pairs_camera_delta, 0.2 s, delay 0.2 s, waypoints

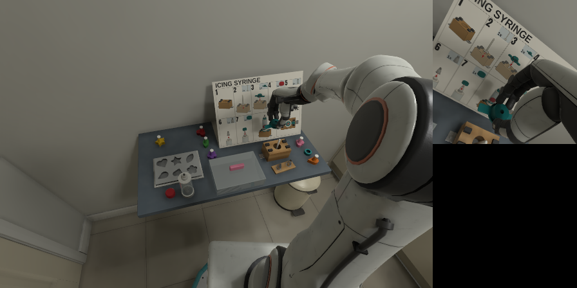R 248 -98 807, -1 65 76, -18 -75 63, 28, tips 20 41 176, 34 90 178, 8 91 178, -14 61 80, -31 59 72. Base. Head 2 50. Camera 719, 0 -65 -76

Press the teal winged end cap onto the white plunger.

position x=+20 y=+23 z=+7 rotation rx=-0.1 ry=+2.4 rz=+1.3 grip=-15 thumb thumb_x=+4 thumb_y=+25 thumb_z=-7 index index_x=-3 index_y=-15 index_z=-5 middle middle_x=+0 middle_y=-10 middle_z=-4 ring ring_x=+0 ring_y=+0 ring_z=+0 little little_x=+1 little_y=-1 little_z=+0 | base forward=+0 left=+0 turn_left=+0.0
